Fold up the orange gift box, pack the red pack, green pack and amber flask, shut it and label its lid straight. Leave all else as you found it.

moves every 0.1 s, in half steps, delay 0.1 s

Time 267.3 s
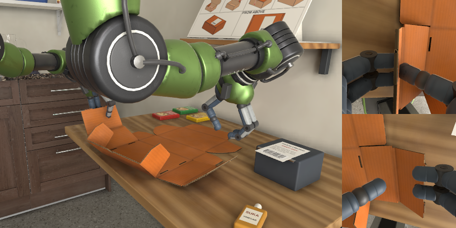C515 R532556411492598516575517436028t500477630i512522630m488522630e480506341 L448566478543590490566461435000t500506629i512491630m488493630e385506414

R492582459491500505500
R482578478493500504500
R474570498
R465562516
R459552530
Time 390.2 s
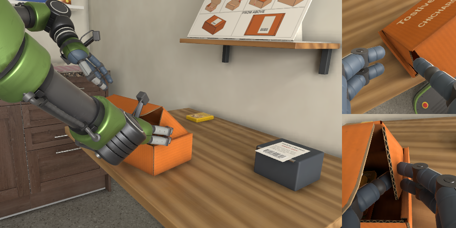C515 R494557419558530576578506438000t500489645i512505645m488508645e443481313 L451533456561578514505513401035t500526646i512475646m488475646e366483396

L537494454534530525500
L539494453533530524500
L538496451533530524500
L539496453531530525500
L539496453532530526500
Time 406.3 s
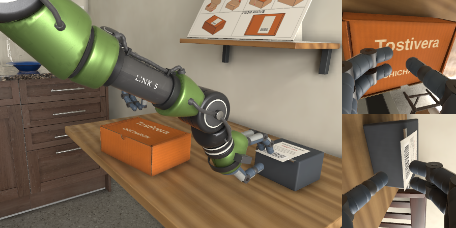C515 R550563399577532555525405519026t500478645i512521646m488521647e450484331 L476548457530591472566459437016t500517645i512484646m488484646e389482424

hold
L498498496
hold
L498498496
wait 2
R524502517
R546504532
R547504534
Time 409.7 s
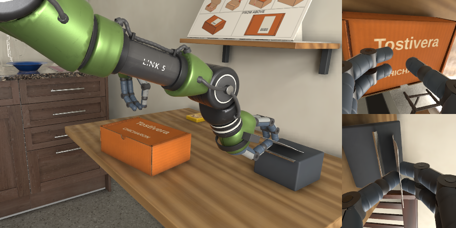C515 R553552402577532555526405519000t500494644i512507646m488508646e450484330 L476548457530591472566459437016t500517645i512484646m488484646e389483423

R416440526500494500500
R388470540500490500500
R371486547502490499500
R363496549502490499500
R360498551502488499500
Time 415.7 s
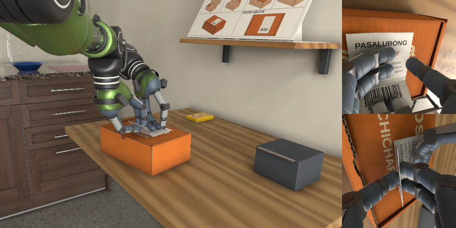C515 R477557432546575548552434554000t500493645i512507647m488507646e457484331 L490559441530591472566459437013t500517645i512487646m488487646e396481423

Rt500502499i500499499m500498499 Lm500486504
Rt500499500i500501500m500501500 Li500485505m500485504
Rt500498500i500502500m500502500 Li500484505
Rt500497500i500503500m500503500 Lm500485504
Rt500496500i500504500m500504500 Li500483505m500484504
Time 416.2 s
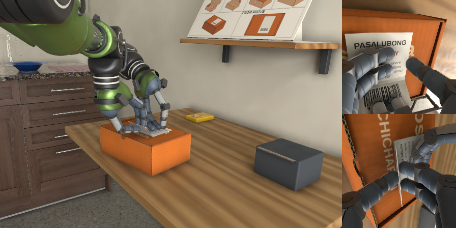C515 R477557432546575548552434554000t500492645i512508647m488508646e457484331 L490558440530591472566459437014t500517645i512486646m488486646e396481423

Rt500492500i500506500m500506500
Rt500492500m500504501 Li500482505m500484504
Rt500493500m500503501
Rt500496500 Lm500483504
Li500481505
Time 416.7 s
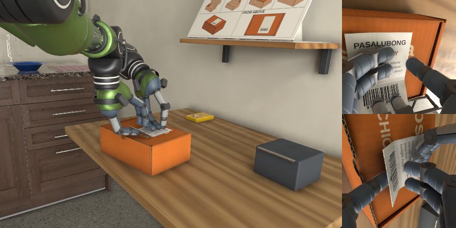C515 R477557432546575548552433554015t500482645i512514647m488514647e457484331 L490558440530591472566459437014t500517645i512486646m488486646e395481423

hold
Rt500501500 Lm500483504
Li500480505m500482504
Rt500502500
Rt500502500
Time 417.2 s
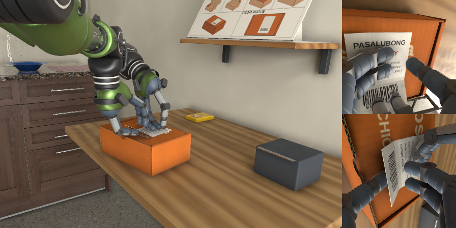C515 R477557432546575548552433554016t500482645i512515647m488514647e457484331 L490558440530591472566459437015t500517645i512485646m488485646e395481423

Rt500502500 Li500480505m500482504
Rt500502500 Li500479505
R499498498
R495496496 Lm500482504
R494496492
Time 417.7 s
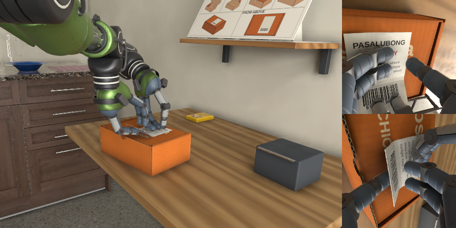C515 R477557432546575548552433554014t500484646i512515647m488514647e457484331 L490558440530591472566459437015t500517645i512485646m488485646e395481423

R500500500 L500500500500500500500m500481504
R501500502 Li500478505
hold
Li500481503
Li500483502m500488502
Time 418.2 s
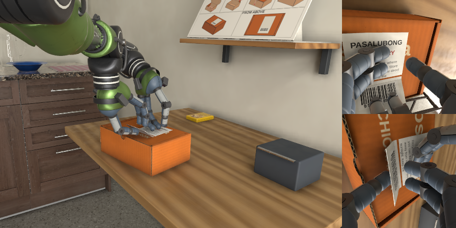C515 R477557432546575548552434554013t500484646i512515647m488514647e457484331 L491557440531591472566459437021t500517645i512480648m488479648e395482423

Li500485502m500490502
R500498500 Li500487502m500491502
R499498498 Li500488502m500492502
R495496496 Li500489502m500494501
R494498492 Li500490502
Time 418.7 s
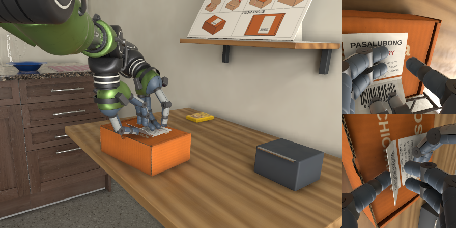C515 R477557432546575548552434554013t500484646i512515647m488514647e457484331 L491557440531591472566459437021t500517645i512479648m488479648e395482423

R491498491 Li500491502m500495501
R500500500t500501499 L499498498500500500500i500491503m500496502
Li500492503m500497502
R501498502 Li500493503
Li500495502m500500501
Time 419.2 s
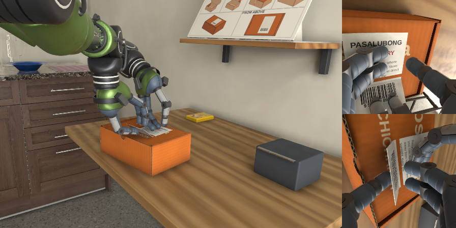C515 R477557432546575548552434554013t500484645i512515647m488514647e457484330 L491557440531591472566459437022t500517645i512479648m488478649e395482423

Li500496501m500501500
Li500497501m500502499
Li500498500m500503499
R495498496 Li500499500m500504498
R495498494 Li500499500
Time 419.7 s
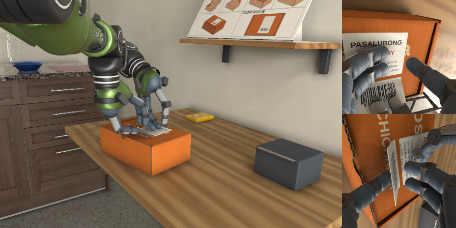C515 R477556432546575548552434554013t500484645i512515647m488514647e457484331 L491557440531591472566459437020t500517645i512479648m488481648e395482423

R491498491 Li500501500m500503499
R491498491t500499500 Li500501500
R491498491 Li500502500
R491498491 Li500502499
Li500503499
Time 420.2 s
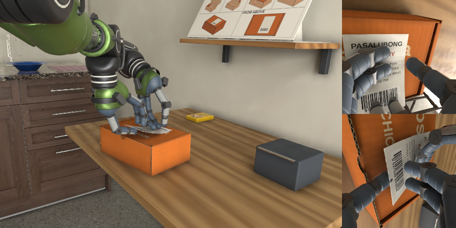C515 R476556431546575548552434554014t500484645i512515647m488514647e457484329 L491557440530591472566459437018t500517645i512481648m488484647e395482423

hold
hold
Rt500500501
hold
hold
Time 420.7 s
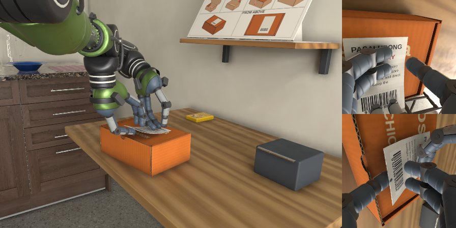C515 R475556430546575548552434554014t500483646i512515647m488514647e457484329 L491557440531591472566459437016t500517645i512483647m488484647e395482423

hold
hold
R503500501t500501500
R504500503
R505500506t500501499
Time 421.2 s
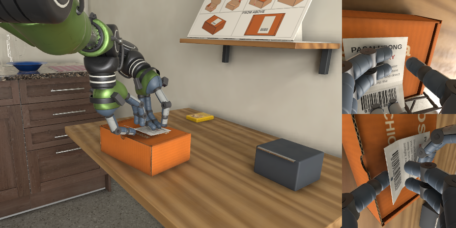C515 R476556430546575548552434554014t500484646i512515647m488514647e457484329 L491557440531591472566459437016t500517645i512483647m488484647e395482423

R505498504
R504498503
hold
R500500500
Rt500499500
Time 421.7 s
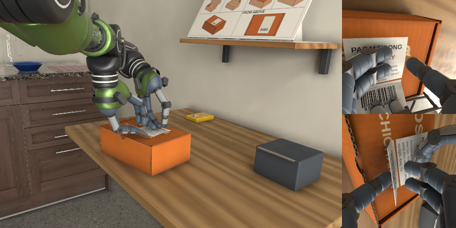C515 R477556431546575548552434554013t500485645i512515647m488514647e457484330 L491557440531591472566459437016t500517645i512483647m488484647e395482423

hold
hold
hold
R495500496t500499501
R491500491
